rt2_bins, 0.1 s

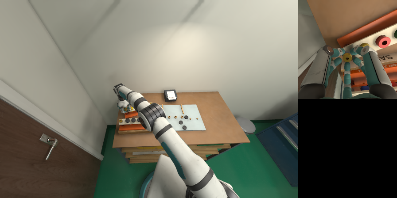R 444 627 946, 0 0 -100, -66 -75 0, 33, tips 0 -25 147, 24 -8 146, 15 20 147, -14 20 146, -24 -8 146. Base. Camera 14 221 1738, 60 25 -76, 39 -92 0

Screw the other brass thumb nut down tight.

0 128 128 128 128 128 128 200 128 128 128 129 128 128 128 128 128 128 128 128 128 128 128 128 128 128
